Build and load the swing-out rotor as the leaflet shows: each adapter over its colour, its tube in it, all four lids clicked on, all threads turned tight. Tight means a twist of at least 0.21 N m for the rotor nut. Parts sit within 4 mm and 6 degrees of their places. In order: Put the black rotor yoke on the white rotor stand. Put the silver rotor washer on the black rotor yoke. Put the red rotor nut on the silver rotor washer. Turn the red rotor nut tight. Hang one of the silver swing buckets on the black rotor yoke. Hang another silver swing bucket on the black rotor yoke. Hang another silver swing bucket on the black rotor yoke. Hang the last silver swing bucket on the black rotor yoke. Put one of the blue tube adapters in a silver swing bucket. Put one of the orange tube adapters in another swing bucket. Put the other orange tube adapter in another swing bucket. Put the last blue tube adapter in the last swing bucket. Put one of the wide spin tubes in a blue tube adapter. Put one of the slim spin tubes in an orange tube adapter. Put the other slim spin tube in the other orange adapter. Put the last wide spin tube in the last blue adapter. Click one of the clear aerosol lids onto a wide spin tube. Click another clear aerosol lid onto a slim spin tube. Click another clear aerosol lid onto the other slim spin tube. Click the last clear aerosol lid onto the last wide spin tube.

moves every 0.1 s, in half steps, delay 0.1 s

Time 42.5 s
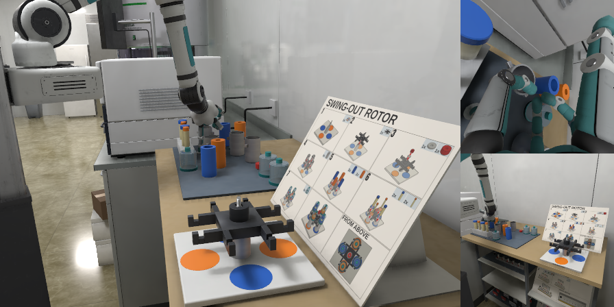C516 R482567601521557579598492480013t500485632i611464631m509512632r491512632l390463631e445434534

R536498497
R536500496i501500499l496502497
R535500493l496501496
R533498494l495501495
R531498493
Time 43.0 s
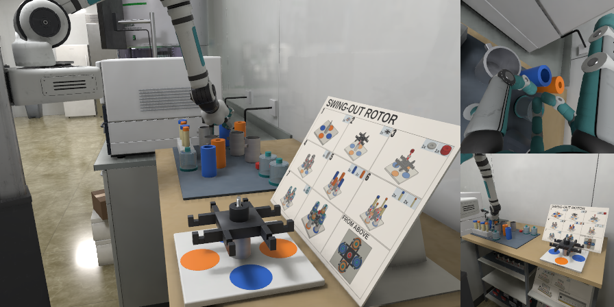C516 R491567601521557579598493480014t500485632i612464630m509512632r491512632l390464632e448436532

R527500492i502499498l494500494
R522498494
R513498495l494500493
Ri501500499l494500493
Rl494499493
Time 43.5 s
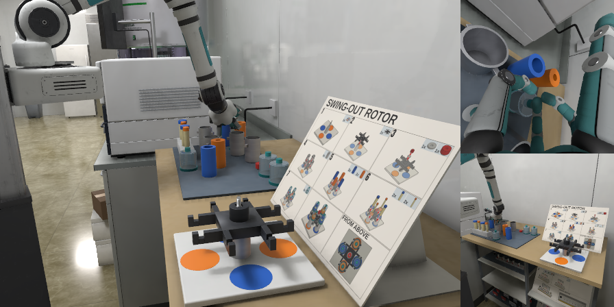C516 R498567600521557579598492480014t500485632i613463629m509512632r491512632l389465631e450438530

Rl494499492
R499500497501500498500l494499492
Rl494499491
Rl493499491
R500500500l492499490
R503500503l492498489
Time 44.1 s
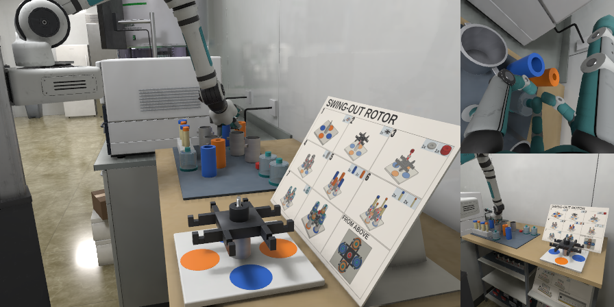C516 R498567600521557579598492479014t500485632i611464631m509512632r491512632l388464630e450438530

R505500504l491498488
R502498501l491498487
R499492497l491499487
R499484497l491499487
R497478497501502503500t500496500m502503500r498503500l493499489
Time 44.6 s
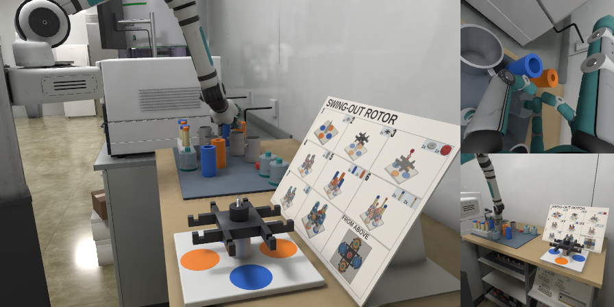C516 R499567601521557579598492479014t500485632i611464631m509512632r491512632l382462624e450438530

R496472494497504512500t500493500m504506500r496506500l504500504
R497472492493506521500t500490500m506508500r494508500l508501508
R496478490491510527500t500492500m505508500r495508500l508501508
R494484489490514530500
R493488491489514532500
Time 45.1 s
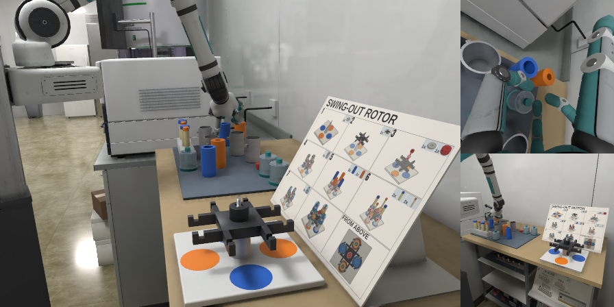C516 R498561600517563576597505474031t500476633i611464631m514519632r486519632l388464630e447431528

R494490489487516531500t500499500l498499498
R494490489488518530500l498499498
R492492488488518530500
R492496488486518529500l496499496
R492496488485520526500
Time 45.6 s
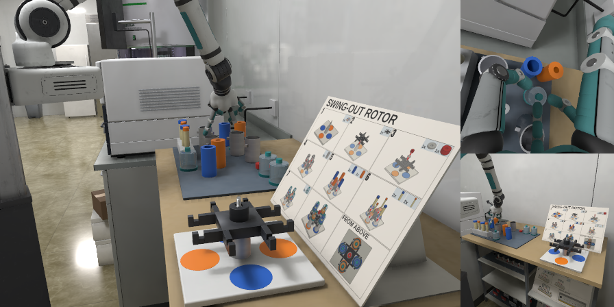C516 R496559597508575566586528458037t500474632i611464631m515522632r485522632l391464633e444427527

R491496490483520525500
R491496490484522524500l498499498
R494498489484522524500
R494500489483524521500
R494500489482524518500l496499496
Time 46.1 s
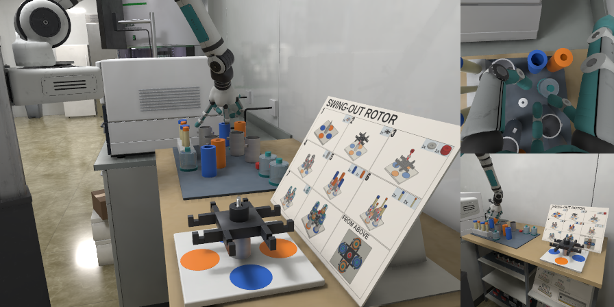C516 R494559594501585553568539438037t500474632i611464631m515522632r485522632l391464633e442425527

R492500488482524518500
R490500487482526516500
R492502488481528514500l497499498
R492502488481528514500
R492504488481526514500l497499497
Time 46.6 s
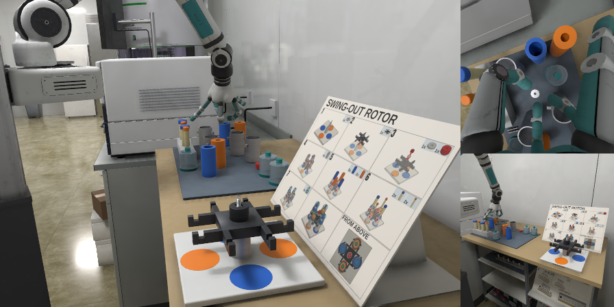C516 R492560591497593536541534416037t500474632i611464631m515522632r485522632l389464631e439424530

R492504488481526509500
R492504488480528507500
R492504488480530507500
R492506488481530505500
R493508491481528503500
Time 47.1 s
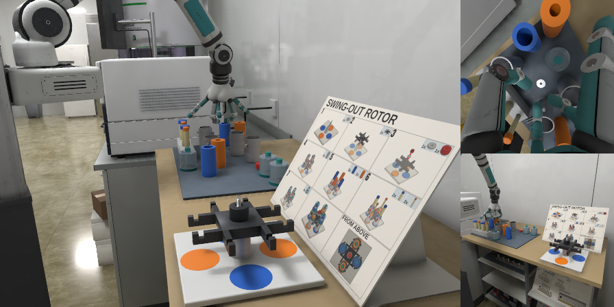C516 R490562588496598521518522404037t500474632i611464631m515522632r485522632l387463629e438425532

R493508491482528501500
R492510488483530499500
R492512488484528498500
R493512491484526498500
R494512493488522497500
